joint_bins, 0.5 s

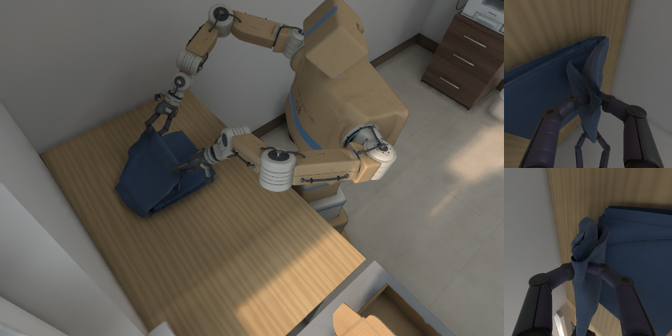R joints 108 34 -123 86 -29 -7 -54, 614 -215 142, 62 29 -73, -70 -21 -68, 2, tips 0 -17 144, 0 1 140. L joints 100 0 -109 85 -49 -35 -4, 556 -18 141, 71 -26 -65, 70 21 68, 2, tips 0 17 145, 0 -2 140. Torso joints 453. Base. Camera 592 740 1157, -23 -55 -80, -95 32 4

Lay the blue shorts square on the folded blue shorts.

122 141 127 147 122 124 127 0 128 128 128 128 128 128 116 122 131 136 116 122 146 0 128 128 128 128 128 128 128 128 128 128
